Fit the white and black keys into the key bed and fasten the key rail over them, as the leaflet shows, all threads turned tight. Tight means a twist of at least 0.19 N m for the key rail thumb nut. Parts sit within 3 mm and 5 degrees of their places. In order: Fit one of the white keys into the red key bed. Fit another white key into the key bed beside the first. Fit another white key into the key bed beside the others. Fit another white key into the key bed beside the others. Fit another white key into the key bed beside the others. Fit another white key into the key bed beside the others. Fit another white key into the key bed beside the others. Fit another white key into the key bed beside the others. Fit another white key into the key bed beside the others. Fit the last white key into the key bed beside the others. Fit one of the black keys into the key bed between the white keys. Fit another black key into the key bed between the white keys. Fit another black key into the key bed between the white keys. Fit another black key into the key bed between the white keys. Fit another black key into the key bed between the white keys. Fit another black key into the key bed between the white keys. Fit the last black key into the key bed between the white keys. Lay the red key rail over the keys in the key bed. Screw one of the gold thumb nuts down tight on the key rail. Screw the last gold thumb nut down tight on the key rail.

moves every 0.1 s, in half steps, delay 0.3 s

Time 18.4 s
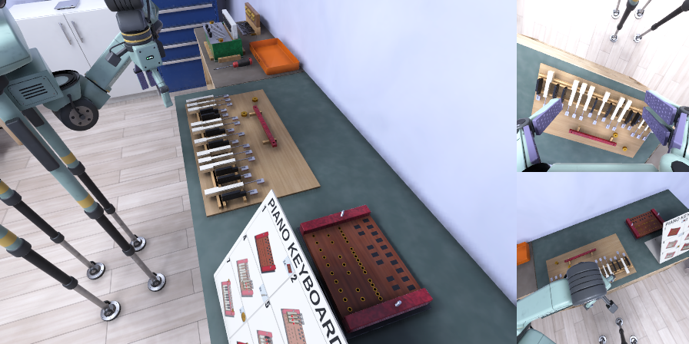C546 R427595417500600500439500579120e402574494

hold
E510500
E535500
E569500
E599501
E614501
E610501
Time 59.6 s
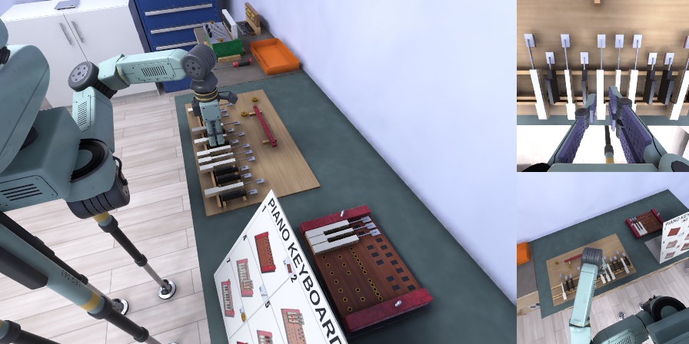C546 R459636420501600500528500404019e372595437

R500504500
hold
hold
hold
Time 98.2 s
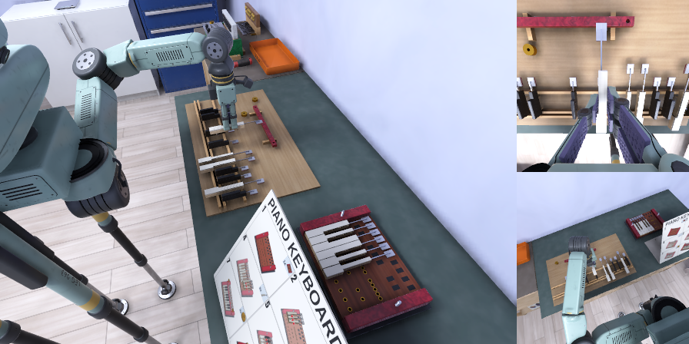C546 R473630429500600500527501404013e382585436

R582500418e605518503
R582502420
R579500421
R579500421
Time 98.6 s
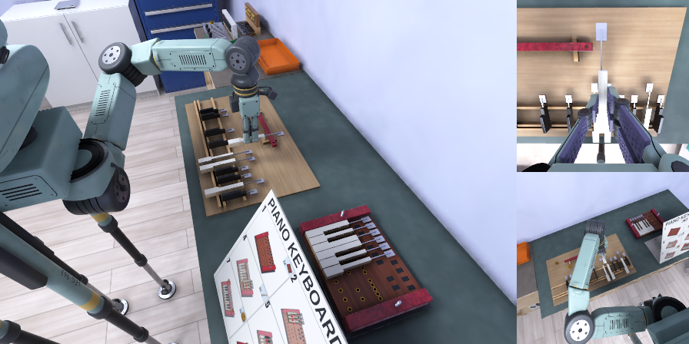C546 R490630412500600500527500404013e401582437

R582500420
R581500415e605520468
R575500413e602524463
R572500410e594514454
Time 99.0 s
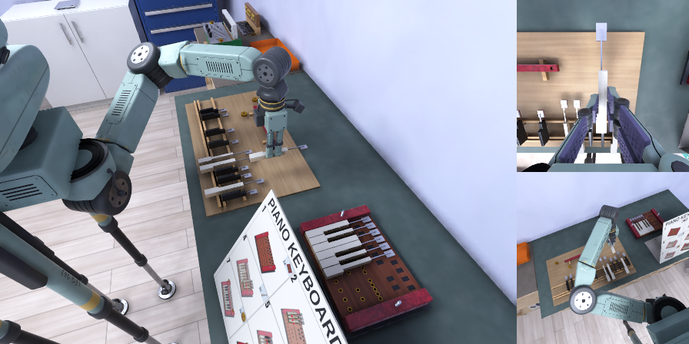C546 R506630395499600500527500404013e422581433

R566500409
R559500403
R554500399
R547500395
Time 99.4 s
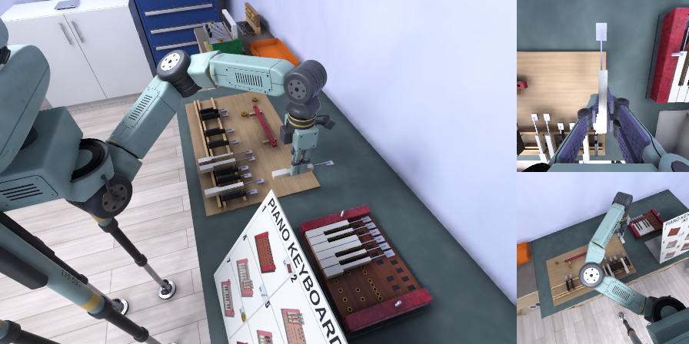C546 R522630377499600500527500404013e444584425

R544500392
R539500393
R538498392
R538500392
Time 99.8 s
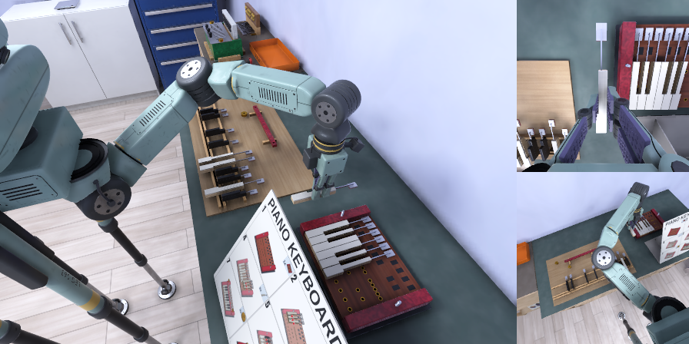C546 R532630356499600500527500404013e459583411

R538500390
R536502396
R533502401
R527512422
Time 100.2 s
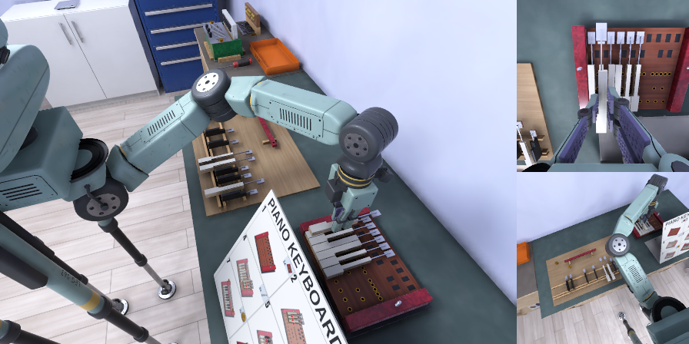C546 R541630333499600500527501404013e472583394

R519524449
R511528476
R505524489498498499500
R501518496
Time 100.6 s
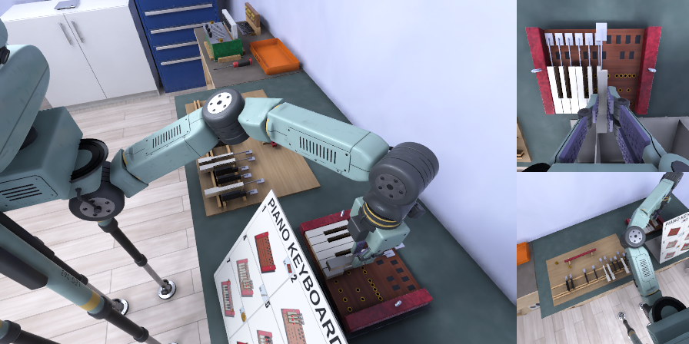C546 R547632315500600501527501404013e480585375

R500512500
R499508502
hold
hold
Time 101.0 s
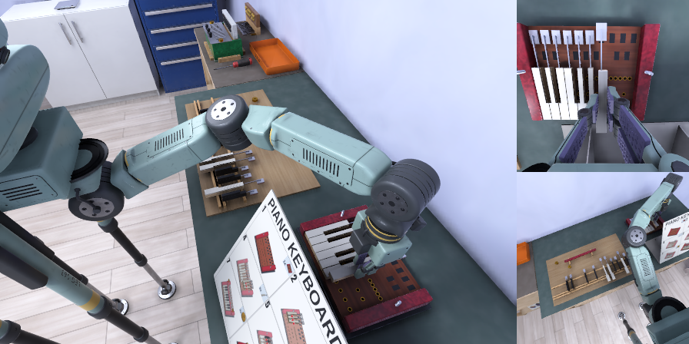C546 R548636313500600500528500404013e482588373

hold
R498510499501500498500
R496520499501502496500
R498526499
R499526502
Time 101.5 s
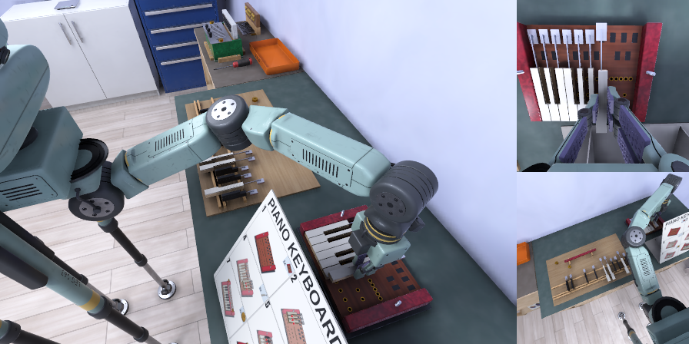C546 R548637313500600500528500404013e482588373

R500522500
R500516500
R498514499
hold
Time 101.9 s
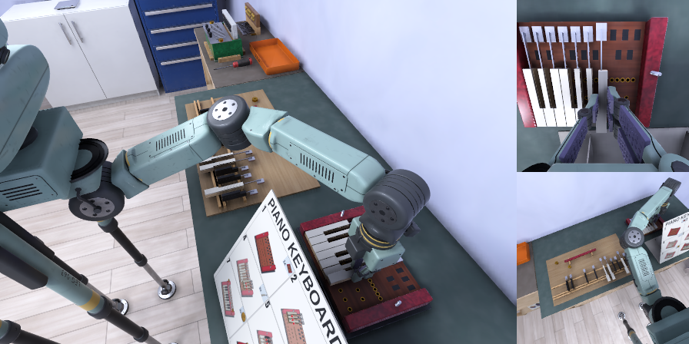C546 R547642313502600500527500404013e482590375

hold
hold
R496500499502500501510
R496500499502500501506
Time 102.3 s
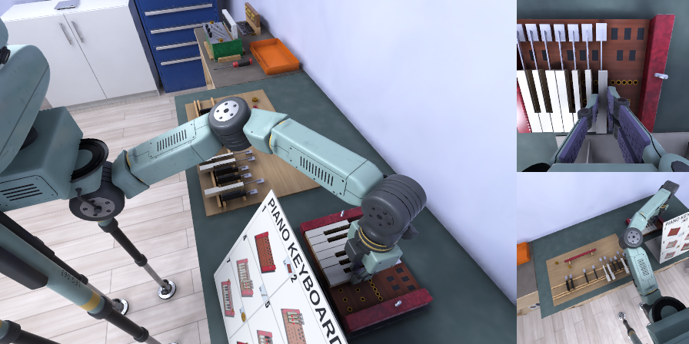C546 R548644313502600500527500404013e482591376

R496500499499500502500
hold
R500492500
R500474500
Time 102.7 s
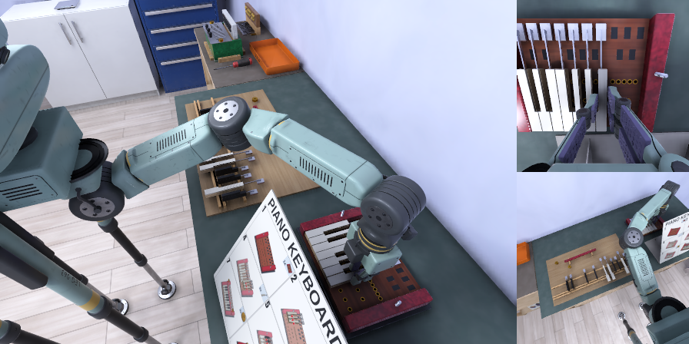C546 R547644312502600501528500404019e482590376

R496454515
R486442542
R477454572
R468478595
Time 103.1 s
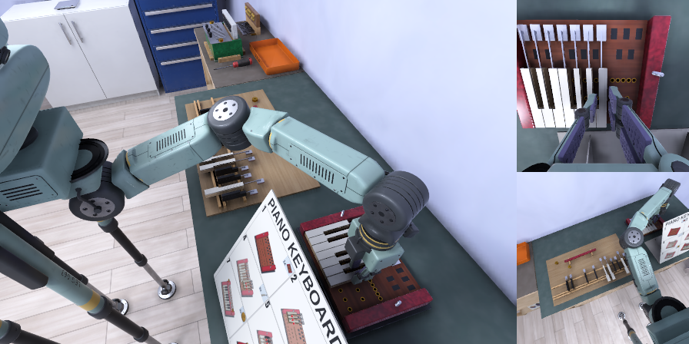C546 R547641313501600500528500404019e482590375

R464496608
R464500608
R464500610
R464500610
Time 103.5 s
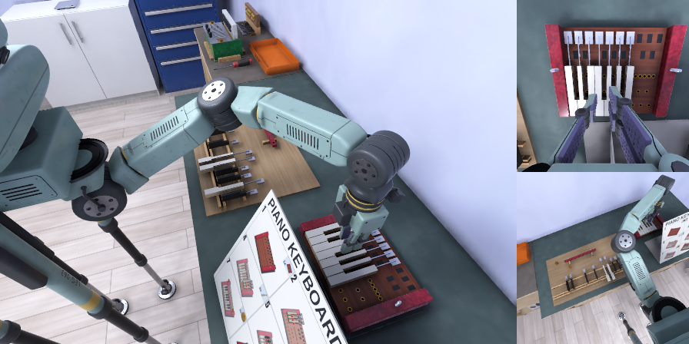C546 R542633329502600500528500404019e476584387

R462500610
R457500604
R450502602e434508570
R440500599501500502500
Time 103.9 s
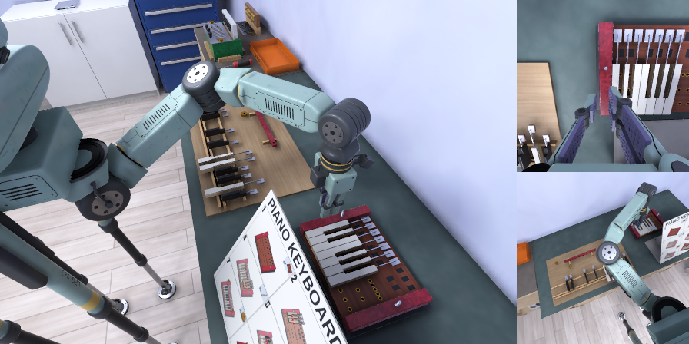C546 R534633351502600500528499404019e464583405

R431500588
R418500580
R407500571499500502500
R399500560499500504500
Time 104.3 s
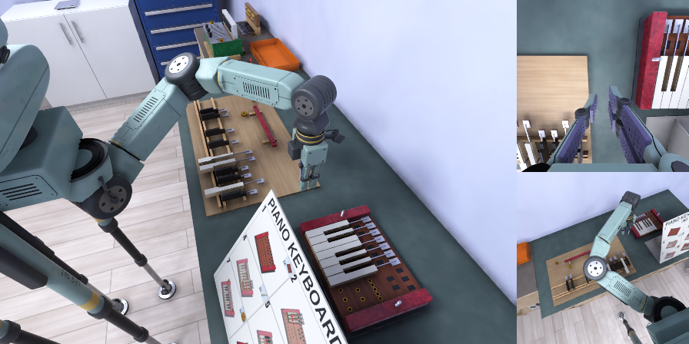C546 R523633372502600500528500404019e450584420

R395500553
R394500550
R394500548
R397500547
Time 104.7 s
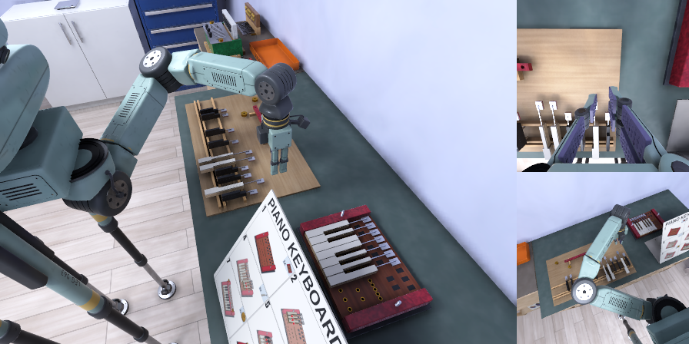C546 R504633386501600500528500404019e430584432

R397502547
R397500545e393530511
R409504540
R433512531
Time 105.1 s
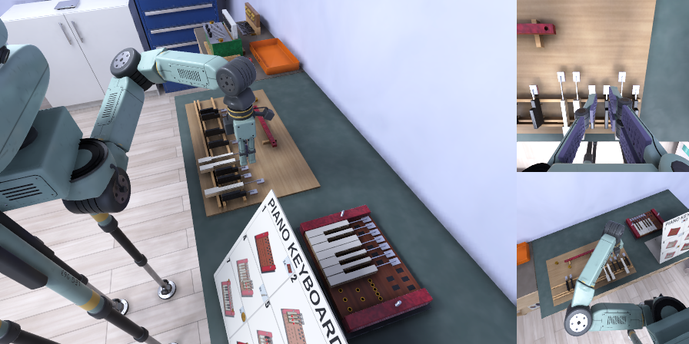C546 R482633396501600500528500404019e406587438

R455520520
R476522510
R493520504
R498514501
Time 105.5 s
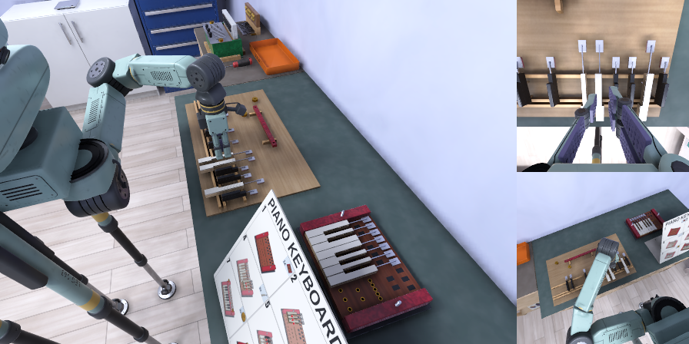C546 R465635404501600500528500404019e386593440

R500510500
R500506500
R500504500
hold
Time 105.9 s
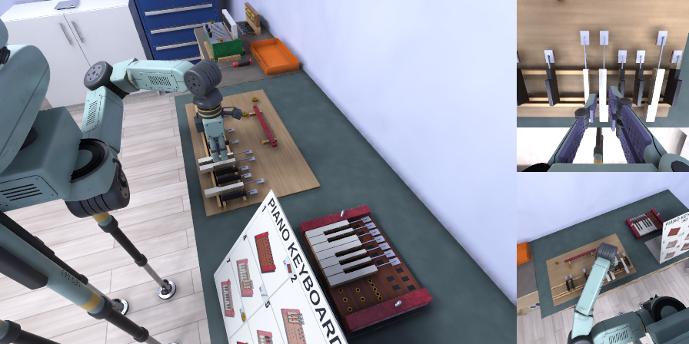C546 R463638404500600500528500404019e382596440

hold
hold
R500510500
R500520500
R500528500500498500500
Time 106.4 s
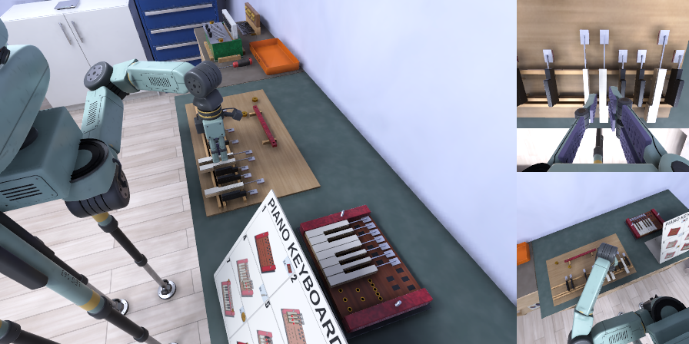C546 R463639404500600500528500404019e382596440

R500526500
R500522500
R500516500
hold
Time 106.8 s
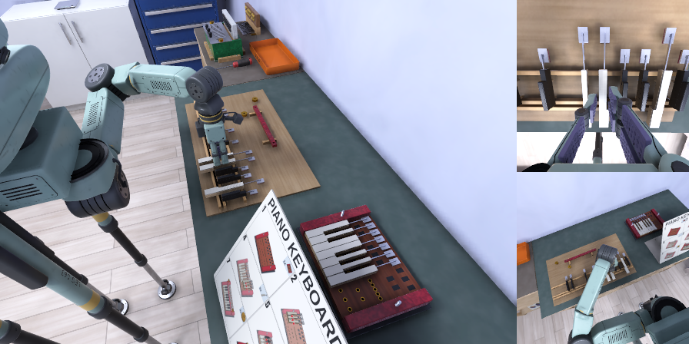C546 R463643404500600500528500404019e382598440

hold
hold
R500500500500500500481
hold
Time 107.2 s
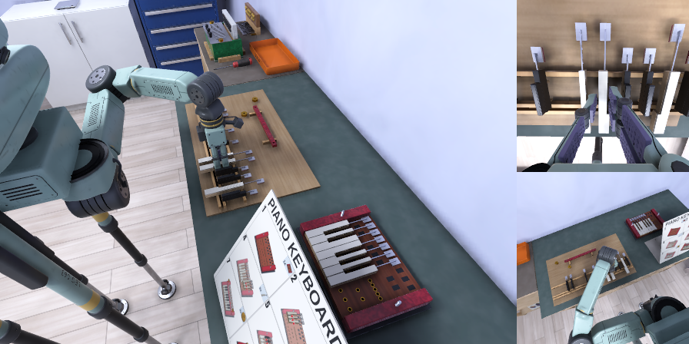C546 R463646404500600500528500404019e381599441

hold
hold
hold
hold
hold
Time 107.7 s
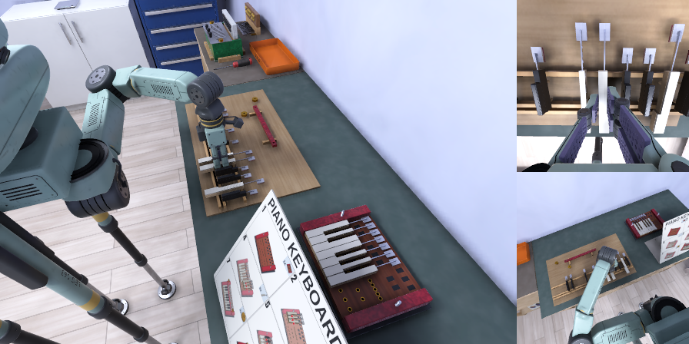C546 R463646404500600500528500404014e381599441

hold
R500490500
R500472500
R505446497
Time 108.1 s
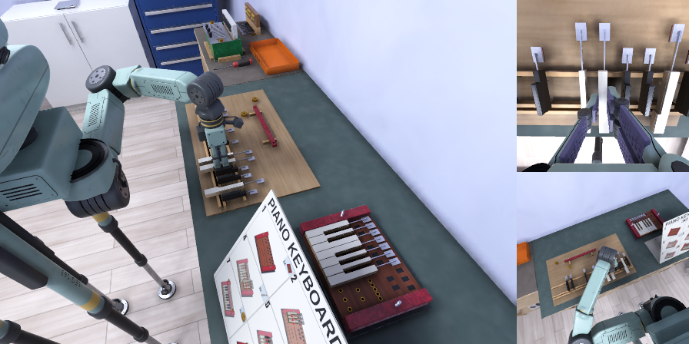C546 R463646404500600500528500404013e381599441

R514422494
R539428482
R572458467
R596484457
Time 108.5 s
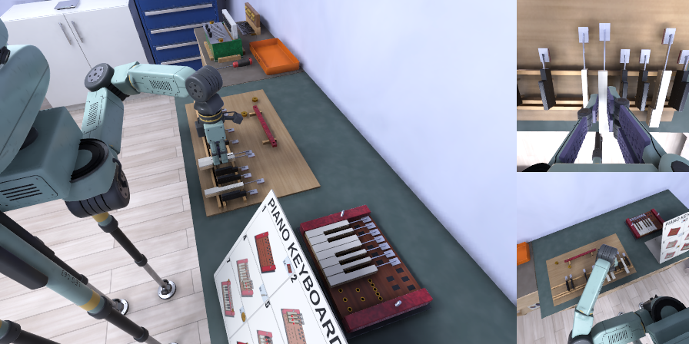C546 R463640404501600500529500404013e382596440

R605498453
R606500452
R606500452
R605502453
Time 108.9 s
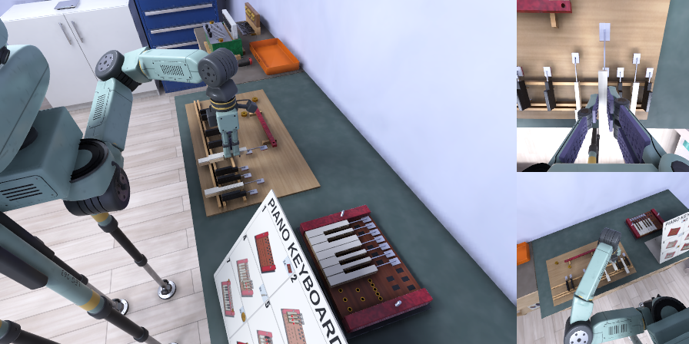C546 R476630399499600500528500404013e398587439

R606502452
R605502447
R600500442
R592502433
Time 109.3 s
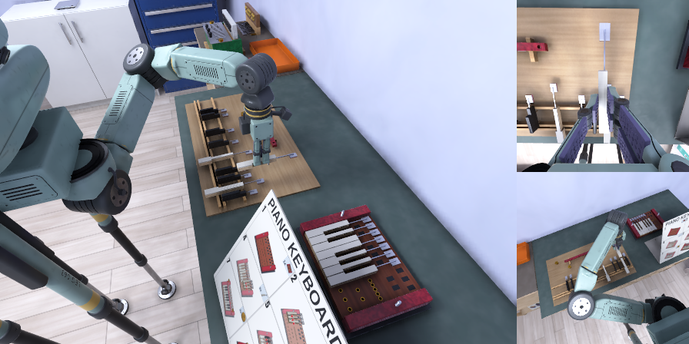C546 R498630389499600500528500404013e421583434

R584502425
R573502415
R565500404
R554500399501502498500
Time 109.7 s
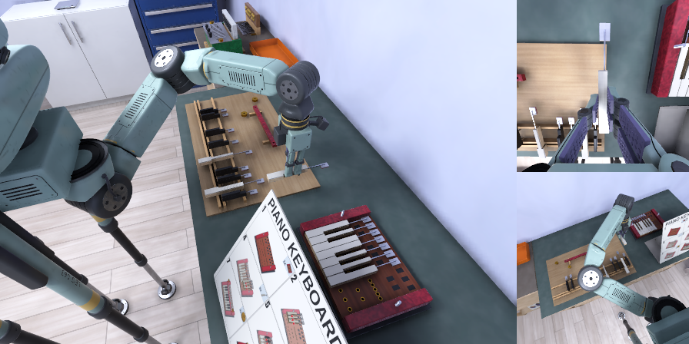C546 R518630377499600500528500404013e443581424

R545502394
R539502393
R536502392
R536500392
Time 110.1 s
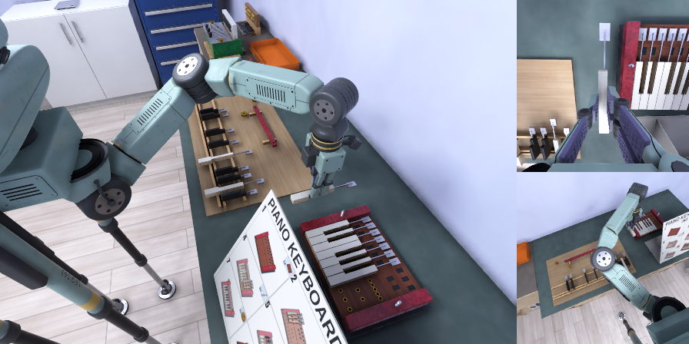C546 R532630358499600500528500404013e460581409

R538500392
R536502396
R536502396
R530510411
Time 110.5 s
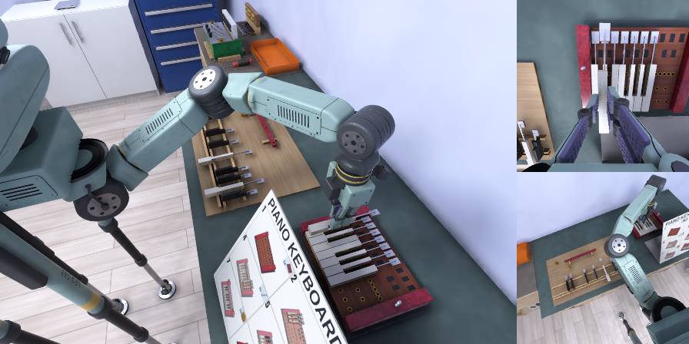C546 R540630335499600500528500404013e472582392

R523520434
R513530462
R507528483
R504522495
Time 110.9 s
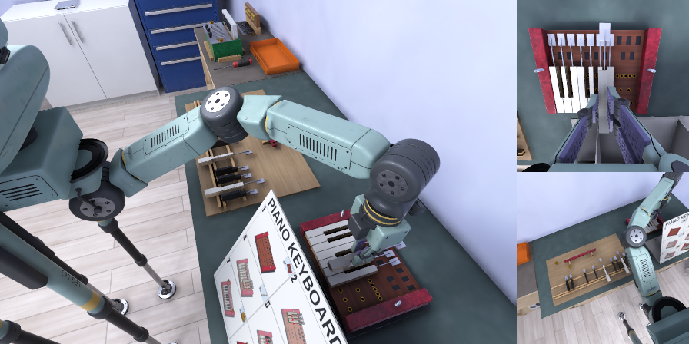C546 R547630314499600500528501404013e480584373

R501514498
R500510500
R500506500
hold
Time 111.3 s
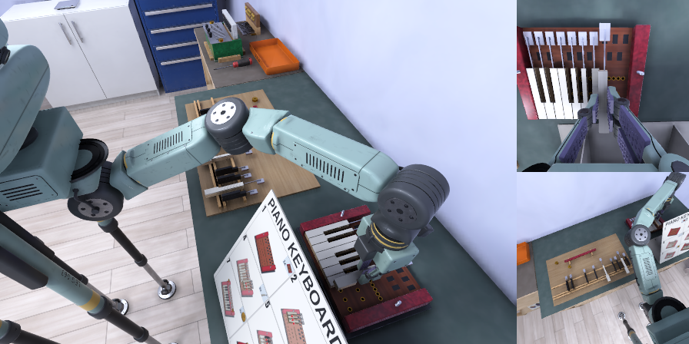C546 R549636309500600500528500404013e482587369

R500502500
hold
hold
hold
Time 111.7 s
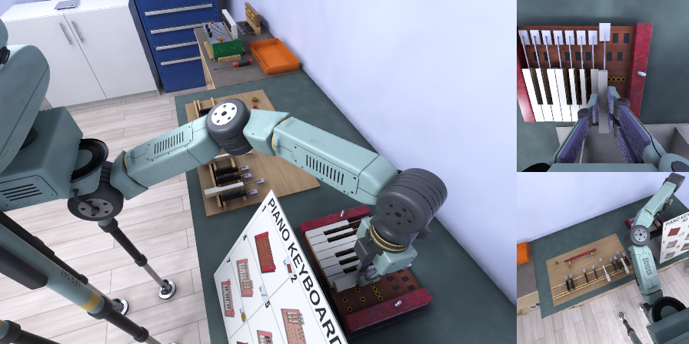C546 R549637309500600500528500404013e482588369

R500508500
R498516501
R498524501
R499524502
R500522500
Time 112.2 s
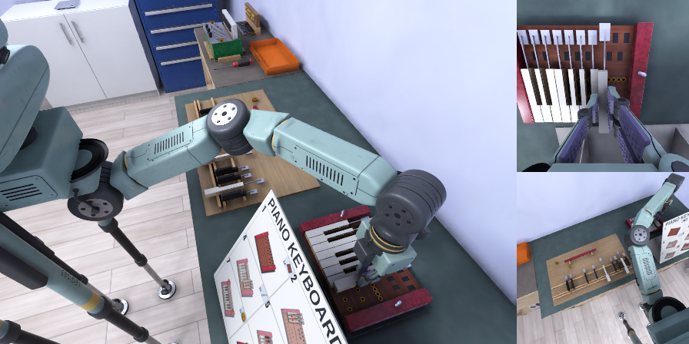C546 R549638309500600500528500404013e482588369

R500516500
R500508500
R500504500
hold
